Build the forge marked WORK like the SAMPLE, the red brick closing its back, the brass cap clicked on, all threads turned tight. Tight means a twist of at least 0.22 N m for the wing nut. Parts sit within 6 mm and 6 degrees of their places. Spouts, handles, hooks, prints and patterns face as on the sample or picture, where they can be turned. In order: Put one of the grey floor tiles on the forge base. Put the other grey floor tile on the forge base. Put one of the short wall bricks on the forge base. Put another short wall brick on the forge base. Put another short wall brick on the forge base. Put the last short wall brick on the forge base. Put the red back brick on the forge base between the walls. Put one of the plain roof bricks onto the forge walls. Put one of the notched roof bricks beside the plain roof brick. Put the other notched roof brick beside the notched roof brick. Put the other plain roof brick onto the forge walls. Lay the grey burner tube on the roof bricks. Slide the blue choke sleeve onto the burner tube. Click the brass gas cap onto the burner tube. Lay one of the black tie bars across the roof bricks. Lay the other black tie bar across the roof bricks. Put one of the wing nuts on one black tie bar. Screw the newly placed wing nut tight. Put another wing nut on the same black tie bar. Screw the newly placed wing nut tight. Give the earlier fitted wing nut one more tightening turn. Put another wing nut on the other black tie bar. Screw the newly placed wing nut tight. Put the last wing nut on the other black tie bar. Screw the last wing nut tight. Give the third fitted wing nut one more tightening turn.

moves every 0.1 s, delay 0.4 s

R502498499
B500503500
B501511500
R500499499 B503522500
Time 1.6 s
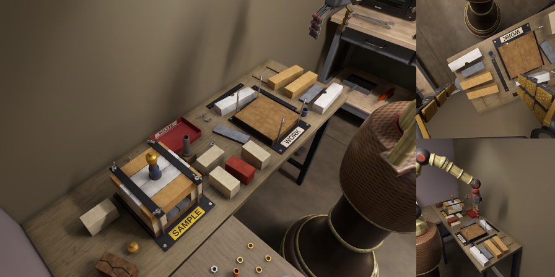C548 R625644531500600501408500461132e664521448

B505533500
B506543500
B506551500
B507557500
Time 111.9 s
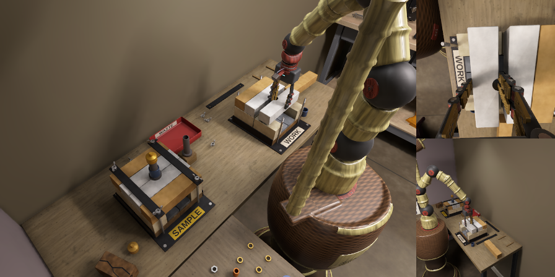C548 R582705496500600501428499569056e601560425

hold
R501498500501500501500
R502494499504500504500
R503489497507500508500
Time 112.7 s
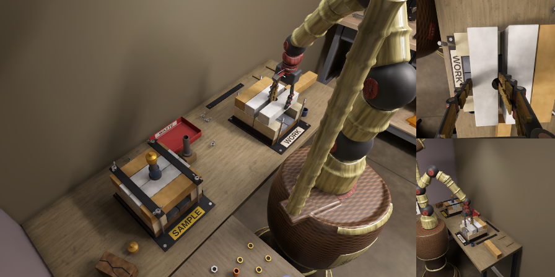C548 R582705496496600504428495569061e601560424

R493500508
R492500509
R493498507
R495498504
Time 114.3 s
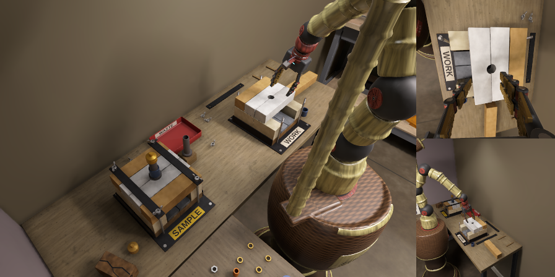C548 R584688503484597516430477568070e606556410

R535515542499501497500
R534516542499501497500
R533517543499501497500
R532518544498501497500
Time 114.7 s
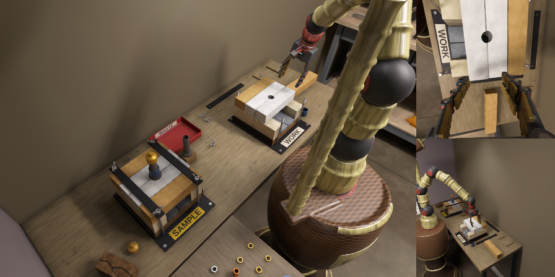C548 R597692522487599511431483570073e607560428

R532519543498501497500
R533519543499501497500
R533519542499501497500
R532519542499501497500
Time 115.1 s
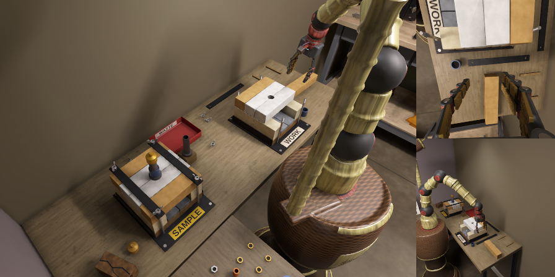C548 R612700540491599508431488571073e612568447

R531520542499501497500
R530521540499501497500
R528521538499500497500
R525520533500500497500
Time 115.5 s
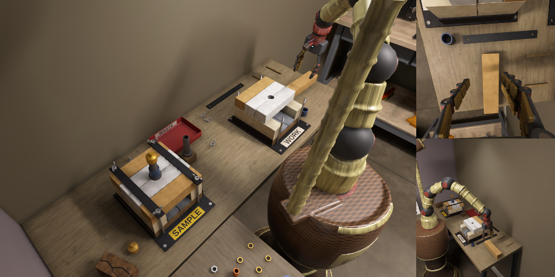C548 R626708558494600504432493573073e617580465

R520518528
R514517520501501498500
R509515513
R504510505500500499500
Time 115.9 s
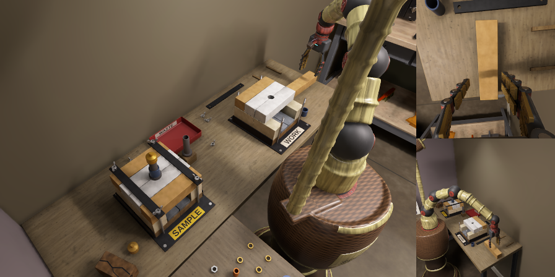C548 R638717575497600501432498573073e623596481

hold
hold
hold
hold
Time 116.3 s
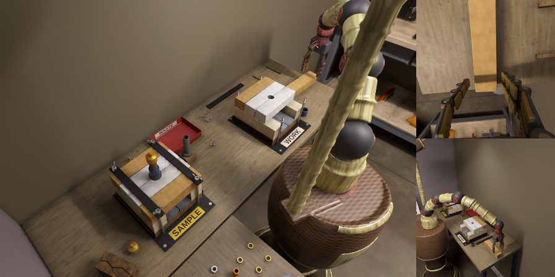C548 R644725582499600500433499574073e626607488

hold
R499498498
hold
hold
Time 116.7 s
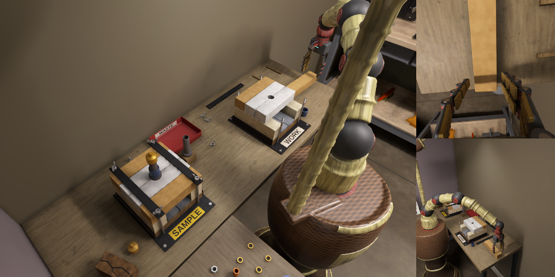C548 R644725583499600500432499574073e627608489

hold
R499507498
R499517498
R500524498
R500523499
R500519498
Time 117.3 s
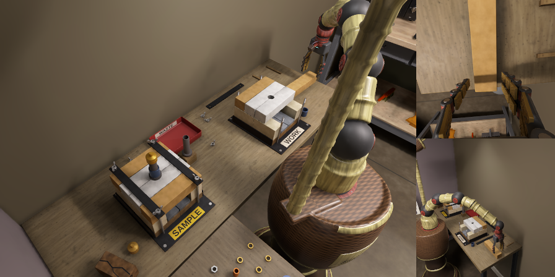C548 R644725583500600501432499574073e626608489

R499512498
R499504498
R499500498
hold
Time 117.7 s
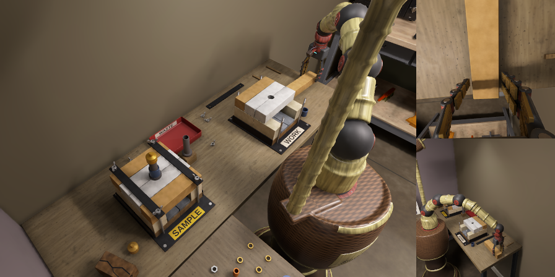C548 R644734583499600500432500574073e627613491

R500498499500500500471
R500498499
hold
hold
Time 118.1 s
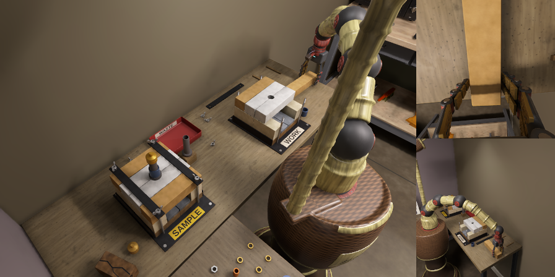C548 R644738582500600500432499574073e627615492

hold
hold
hold
hold
